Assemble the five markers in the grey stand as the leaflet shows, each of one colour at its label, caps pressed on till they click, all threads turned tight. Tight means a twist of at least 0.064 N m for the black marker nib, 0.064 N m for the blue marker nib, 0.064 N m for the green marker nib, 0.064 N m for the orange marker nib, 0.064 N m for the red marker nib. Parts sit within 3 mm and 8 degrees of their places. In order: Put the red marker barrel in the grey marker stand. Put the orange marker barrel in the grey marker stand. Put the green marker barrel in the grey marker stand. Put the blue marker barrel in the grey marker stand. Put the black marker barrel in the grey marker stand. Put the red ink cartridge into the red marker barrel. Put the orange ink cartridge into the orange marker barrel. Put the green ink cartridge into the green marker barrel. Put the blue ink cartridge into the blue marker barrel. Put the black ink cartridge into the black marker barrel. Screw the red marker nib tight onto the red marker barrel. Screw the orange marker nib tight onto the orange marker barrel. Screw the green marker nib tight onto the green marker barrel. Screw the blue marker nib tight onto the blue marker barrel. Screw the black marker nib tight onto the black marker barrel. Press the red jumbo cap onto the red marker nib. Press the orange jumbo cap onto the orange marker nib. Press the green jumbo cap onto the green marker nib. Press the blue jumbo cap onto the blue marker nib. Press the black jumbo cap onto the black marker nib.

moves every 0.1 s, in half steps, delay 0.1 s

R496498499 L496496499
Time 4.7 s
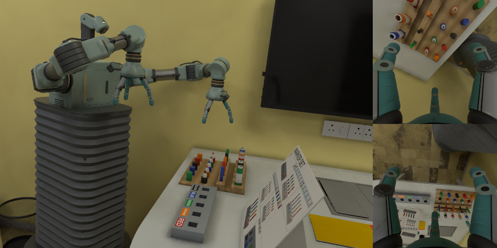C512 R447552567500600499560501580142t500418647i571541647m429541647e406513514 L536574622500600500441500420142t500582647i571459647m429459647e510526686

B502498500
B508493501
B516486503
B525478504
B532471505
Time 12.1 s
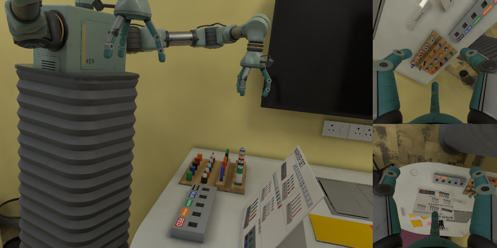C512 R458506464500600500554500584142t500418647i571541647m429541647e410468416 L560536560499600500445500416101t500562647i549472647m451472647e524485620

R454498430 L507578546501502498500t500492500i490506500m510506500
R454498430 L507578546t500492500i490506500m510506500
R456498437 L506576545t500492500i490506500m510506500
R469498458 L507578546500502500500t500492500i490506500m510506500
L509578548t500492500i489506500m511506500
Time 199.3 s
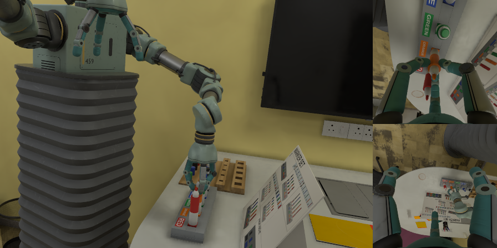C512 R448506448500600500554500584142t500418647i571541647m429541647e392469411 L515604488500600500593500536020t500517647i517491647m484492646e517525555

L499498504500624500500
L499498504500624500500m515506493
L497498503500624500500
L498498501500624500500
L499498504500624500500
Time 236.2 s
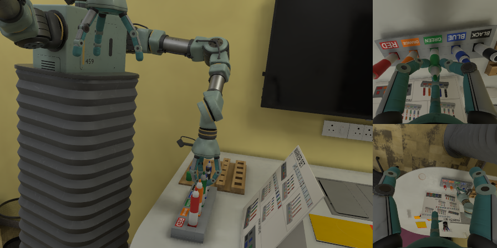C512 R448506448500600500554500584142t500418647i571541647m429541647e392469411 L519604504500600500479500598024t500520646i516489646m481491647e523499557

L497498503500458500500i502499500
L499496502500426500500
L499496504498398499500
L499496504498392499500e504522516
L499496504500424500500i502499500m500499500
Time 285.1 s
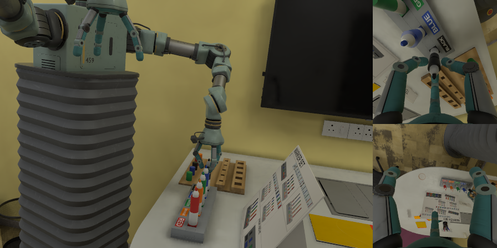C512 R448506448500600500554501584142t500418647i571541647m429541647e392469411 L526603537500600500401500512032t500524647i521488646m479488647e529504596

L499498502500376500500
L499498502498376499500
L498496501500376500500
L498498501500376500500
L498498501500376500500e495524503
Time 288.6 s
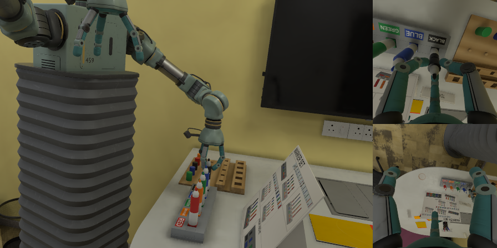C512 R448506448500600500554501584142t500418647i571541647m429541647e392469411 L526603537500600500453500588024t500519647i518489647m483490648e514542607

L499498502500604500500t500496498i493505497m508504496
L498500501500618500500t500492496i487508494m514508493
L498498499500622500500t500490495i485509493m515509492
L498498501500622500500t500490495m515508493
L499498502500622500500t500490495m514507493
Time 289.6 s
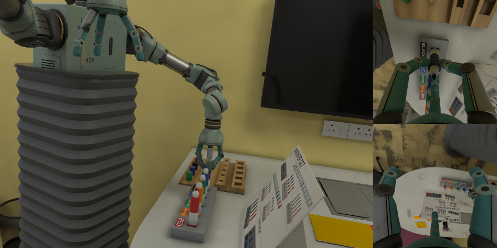C512 R448506448500600500554501584142t500418647i571541647m429541647e392469411 L526603537500600500597500523021t500517646i517490646m484491646e522527605

L499498502500622500500
L499498502500622500500
L498498501500624500500
L498498501500624500500
L498498501500624500500
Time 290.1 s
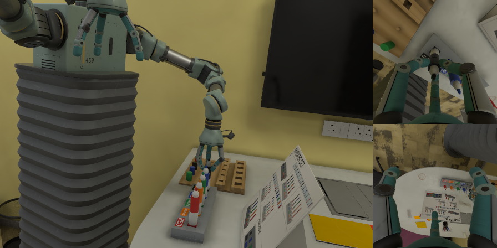C512 R448506448500600500554501584142t500418647i571541647m429541647e392469411 L526604537500600500573500432021t500517646i517490646m484491646e524520603

L499498502500622500500
L499498502500622500500
L499498502500622500500e511466482
L498498501498624499500
L498498501500624500500
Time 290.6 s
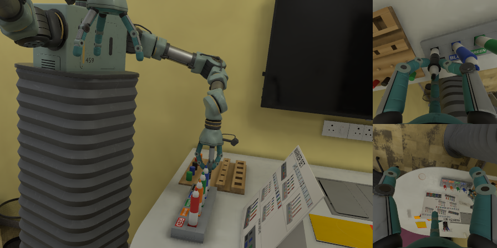C512 R448506448500600500554501584142t500418647i571541647m429541647e392469411 L526604537500600500485500401021t500517646i517490646m484491646e527513600

L498498501500622500500
L499498502500622500500
L499498502500622500500
L498498501500624500500m515506493
L498498501500624500500
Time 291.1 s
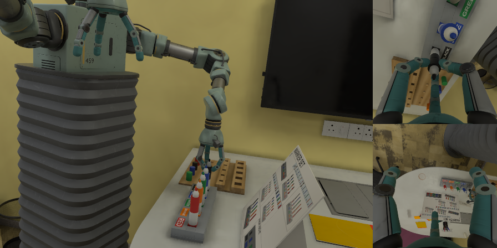C512 R448506448500600500554501584142t500418647i571541647m429541647e392469411 L526604537500600500409500458021t500517646i517490646m484491646e528506597

L498498501500622500500
L498498501500622500500
L498498501500622500500
L499498502500624500500e501488488
L499498502500624500500
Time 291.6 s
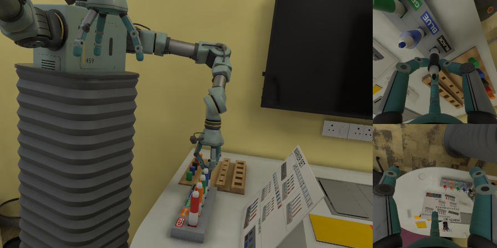C512 R448506448500600500554501584142t500418647i571541647m429541647e392469411 L526604537500600500414500551021t500517646i517490646m484491646e529501593

L499498502500624500500
L498498501500616500500
L498498501500578500500
L498498501500538500500
hold
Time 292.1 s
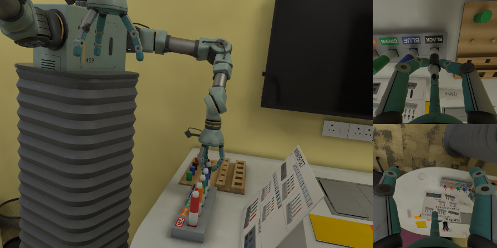C512 R448506448500600500554501584142t500418647i571541647m429541647e392469411 L526604537500600500480500598021t500517646i517490646m484491646e529498590

hold
hold
L498498501500496500500t500495498i493504497m507504497
L498498501500494500500t500501500i499500500m501500500
L498498501500492500500t500502500i501499500m499499500
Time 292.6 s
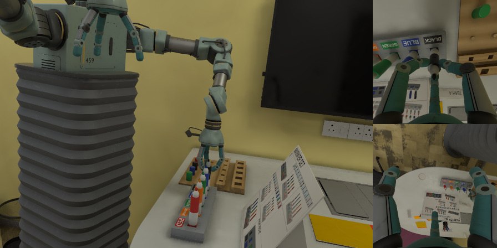C512 R448506448500600500554501584142t500418647i571541647m429541647e392469411 L526604537500600500480500598022t500518646i518490647m484490647e529498590

L498498501500486500500t500503500i502499500m498499500
L498498501500454500500t500503500i503498500m497498500
L499496502500420500500t500503500m497498500
L499496502500392500500m497498500
L499496502500378500500t500502500
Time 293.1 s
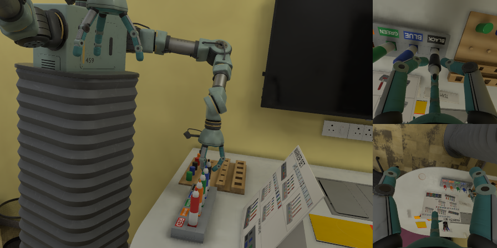C512 R448506448500600500554501584142t500418647i571541647m429541647e392469411 L526604537500600500441500580030t500522646i521488647m480488647e529500592

L498498501500374500500
L498496501500372500500m499500500
L498496501501372498500
L499496502501372498500
L498496501500372500500
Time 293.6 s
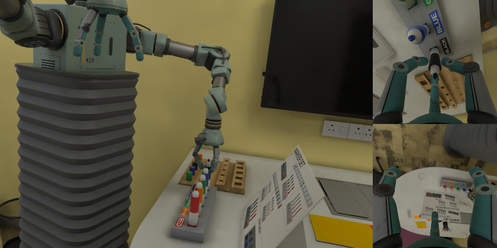C512 R448506448500600500554501584142t500418647i571541647m429541647e392469411 L526603537500600500400500492032t500524646i521488647m479488647e528506597

L498498501498372499500
L499498502498372499500t500501501
L498498501500372500500
L498498501500372500500t500501500
L498498501500372500500
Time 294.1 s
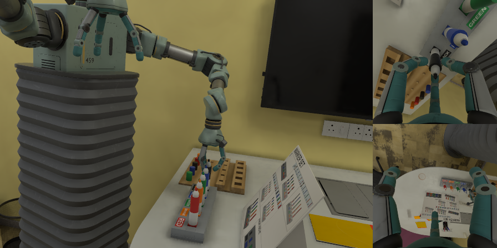C512 R448506448500600500554501584142t500418647i571541647m429541647e392469411 L526603537500600500455500411033t500525647i521488647m479488647e527514601

L498498501500372500500
L498498501500372500500
L499498502501374498500
L499498502501374498500
L498496501500372500500
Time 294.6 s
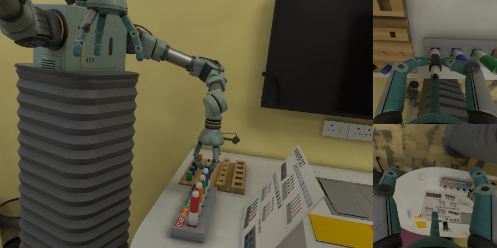C512 R448506448500600500554501584142t500418647i571541647m429541647e392469411 L526603537500600500552500414033t500525646i521488647m479488647e524521604

L498498501500372500500
L498498501500372500500
L498498501500372500500
L498498501498372499500
L498498501500372500500
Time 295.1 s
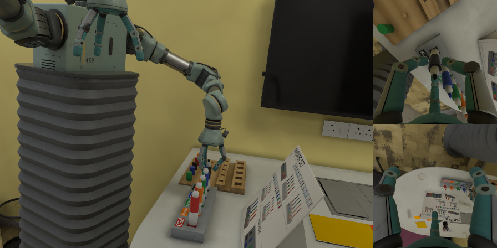C512 R448506448500600500554501584142t500418647i571541647m429541647e392469411 L526603537500600500600500500033t500525646i521488647m479488647e521529606

L498498501500372500500
L498496499500372500500
L500498500500372500500
L499498502500374500500e490520497
L499498502500374500500
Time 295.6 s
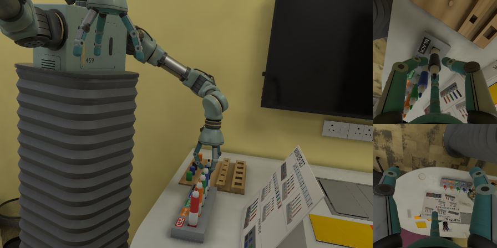C512 R448506448500600500554501584142t500418647i571541647m429541647e392469411 L526604537500600500553500585033t500525646i521488647m479488647e517536607

L499496502500372500500e491518495
L498498501500372500500
L498498501500380500500
L498498501500418500500
L498498501500460500500
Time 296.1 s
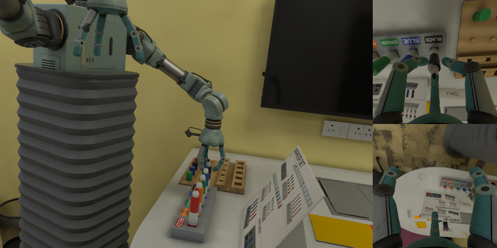C512 R448506448500600500554501584142t500418647i571541647m429541647e392469411 L526603537500600500463500593033t500525646i521488647m479488647e514542607

hold
hold
hold
L498496501500504500500t500495500i495503500m505503500
L498496499500506500500
L500496500500508500500i495503500
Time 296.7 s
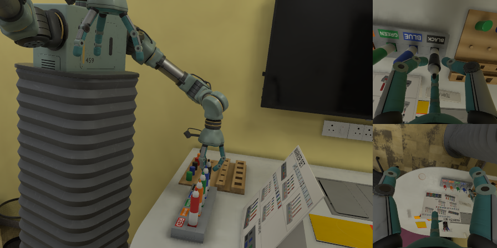C512 R448506448500600500554501584142t500418647i571541647m429541647e392469411 L526603537500600500460500592029t500523646i520489647m480489647e514542607

L499498502500514500500t500495500i495503499m505503499
L499498502501544498500t500495500i499500499m501500499
L498498501501580498500t500497498i494503497m506503497
L498498501500608500500t500494496i489507494m511506494
L498498501500622500500t500491495i485510492m516509492
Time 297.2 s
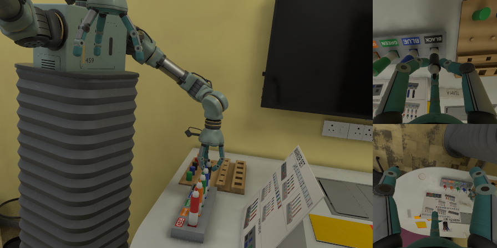C512 R448506448500600500554501584142t500418647i571541647m429541647e392469411 L526604537500600500494500600023t500519646i517490647m483490647e516538607

L499498502500626500500m515507493
L499498502500626500500
L498498501500626500500i486508493
L498498501500626500500
L498498501500628500500
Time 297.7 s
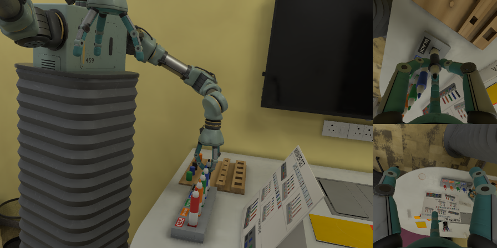C512 R448506448500600500554501584142t500418647i571541647m429541647e392469411 L526604537500600500580500559021t500519646i516491646m484492646e520530606

L499498502500628500500
L499498502500628500500
L499498502500626500500
L498498501500626500500
L498498501500626500500
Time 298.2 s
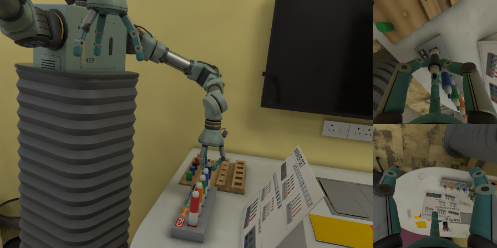C512 R448506448500600500554501584142t500418647i571541647m429541647e392469411 L526604537500600500593500463021t500519646i516491646m484492646e523523605

L498498501500628500500
L499498502500628500500
L499498502501628498500
L499498502501626498500m514505494
L498498501500626500500
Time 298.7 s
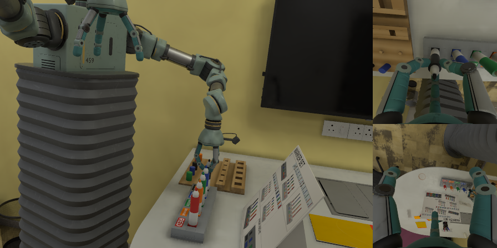C512 R448506448500600500554501584142t500418647i571541647m429541647e392469411 L526604537500600500518500402021t500519646i516491646m484492646e526516602

L498498501500628500500
L498498501500628500500
L499498502500628500500e509466476
L499498502500626500500
L499498502500626500500
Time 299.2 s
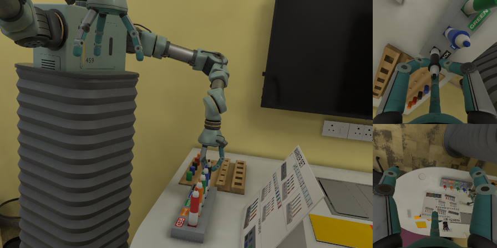C512 R448506448500600500554501584142t500418647i571541647m429541647e392469411 L526604537500600500426500433021t500519646i516491646m484491646e528508598

L498498501500626500500
L498498501500628500500
L498498501500628500500
L498498501500628500500
L499498502501626498500e502488486
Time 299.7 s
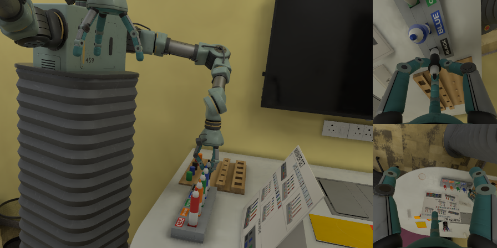C512 R448506448500600500554501584142t500418647i571541647m429541647e392469411 L526604537500600500404500527021t500518646i516491646m484491646e529502594

L499498502501626498500
L498498501500628500500i487509493m515504493
L498498501500622500500t500492497i489510494m515502494
L498498501500584500500t500491496i489512493m517501493
L498498501500496500500i491516493m518499493
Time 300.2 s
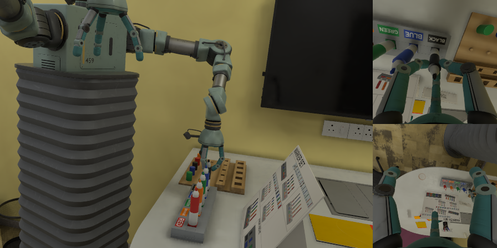C512 R448506448500600500554501584142t500418647i571541647m429541647e392469411 L526604537500600499469501595021t500519646i513486646m483494646e529498590

Li493518493m517499493
Li494519493
hold
hold
Lt500491496i490512494m511503496
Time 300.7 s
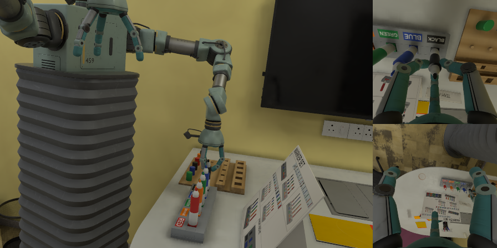C512 R448506448500600500554501584142t500418647i571541647m429541647e392469411 L526604537500600500459500591020t500519646i514488646m486491646e529499591

Lt500496498i496506497m505501498
Lt500501500i501500500m499500500
Lt500502500i502499500m499499500
Lt500503500i503499500m498498500
Lt500504500i504499500m497498500
Lt500508500i509497500m492495500
Lt500506500i508498500
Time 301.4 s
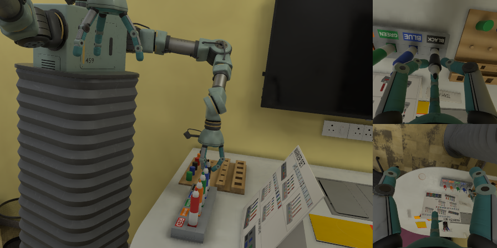C512 R448506448500600500554501584142t500418647i571541647m429541647e392469411 L526604537500600500460500591028t500524646i517486646m483489646e529499591

Li506499500m494497500
Li503501500
L499496502m498500500
L499480502
L499458502
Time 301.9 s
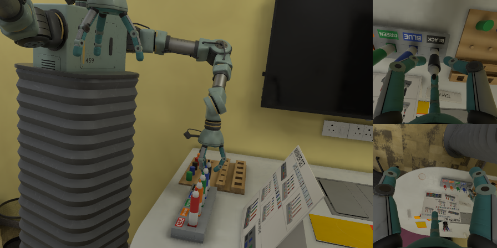C512 R448506448500600500554501584142t500418647i571541647m429541647e392469411 L526604537500600500460500591041t500529646i525485646m476486646e529498591

L496430505500490500500
L497408512500474500500
L495414540500454500500
L495440576500440500500
L492480606500432500500e481508615
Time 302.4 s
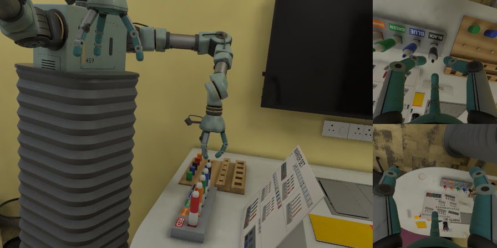C512 R448506448500600500554500584142t500418647i571541647m429541647e392469411 L526588541500600499443501582041t500529646i525486646m475486646e528488602

L493512617500430500500e474540626
Re504500501 L493532619499430502500e464558625
L495540617499430502500e456554616
L494540615500430500500e454538601
L494538615502430501500e450526594
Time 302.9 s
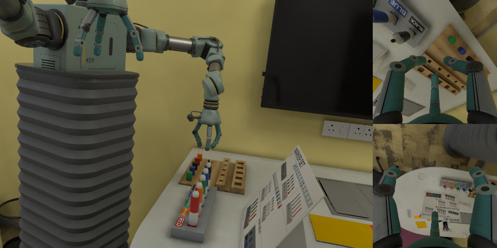C512 R448506448500600500554501584142t500418647i571541647m429541647e392469411 L525592568500600499408500539041t500529646i525486646m475486646e520498631

L492540614502430501500
L492538614500430500500
L492542614501430498500
L494540615501430498500
L494540615500430500500
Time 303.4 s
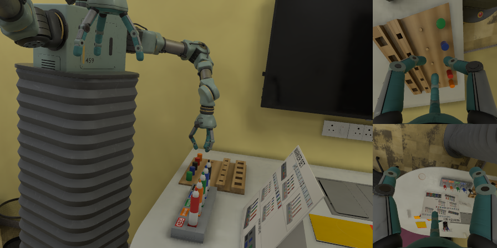C512 R448506448500600499554501584142t500418647i571541647m429541647e392469411 L524602594500600500401500483041t500529646i525486646m475486646e506502650

L492542612500430500500
L492544606500430500500
L494546594500430500500
L495544574500436500500
L496540549500446500500
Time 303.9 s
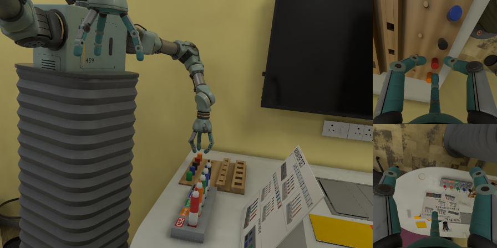C512 R448506448500600499554501584142t500418647i571541647m429541647e392469411 L523613619500600499426500433041t500529646i525486646m475486646e497502659

L497528524500466500500
hold
hold
hold
hold
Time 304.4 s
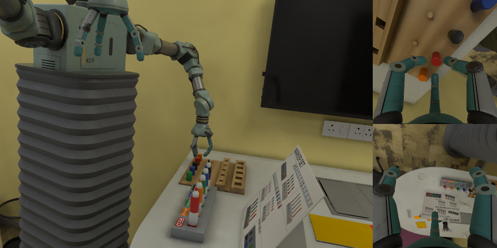C512 R448506448500600499554501584142t500418647i571541647m429541647e392469411 L523618623500600499440499420041t500529646i525486646m475486646e497503659

hold
L496498499
L497498497
hold
L497496497
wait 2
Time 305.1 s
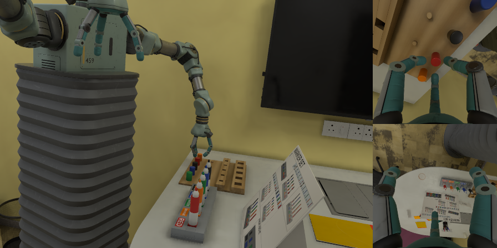C512 R448506448500600499554501584142t500418647i571541647m429541647e392469411 L523618623500600499440499420041t500529646i525486646m475486646e497503659

hold
L496516501
L494536500501498498500
L494544500
L496536499
L498518499500500500500
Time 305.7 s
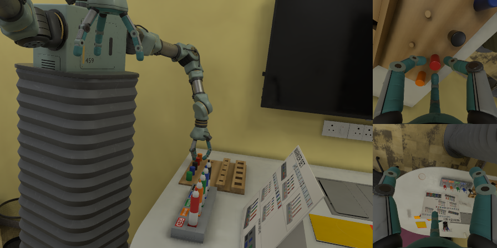C512 R448506448500600499554501584142t500418647i571541647m429541647e392469411 L522624623500600500441500419041t500529646i525486646m475486646e500507655

hold
L496498501
hold
hold
Lt500497500i497502500m503501500
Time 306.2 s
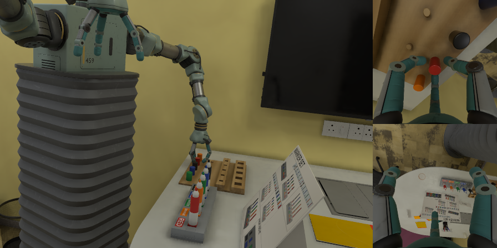C512 R448506448500600499554501584142t500418647i571541647m429541647e392469411 L522626623500600500441500419041t500529646i525486646m475486646e501507655

Lt500496500i496502500m503502500
Lt500496500i496502500m503502500
Lt500496500i496502500m503502500
Lt500496500i496502500m503502500
Lt500496500i496502500m503502500
